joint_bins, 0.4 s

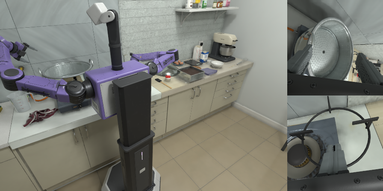R joints 145 81 27 120 37 56 46, 564 -388 193, 72 -9 -69, -12 -99 0, 4. L joints 121 58 78 62 111 85 -10, 648 365 452, 53 -61 -58, -4 -71 71, 94. Torso joints 751. Base. Camera -730 395 779, 69 -51 -52, -60 -80 -1

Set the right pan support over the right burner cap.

79 67 155 140 89 144 215 0 128 128 128 129 128 128 128 255 129 128 128 128
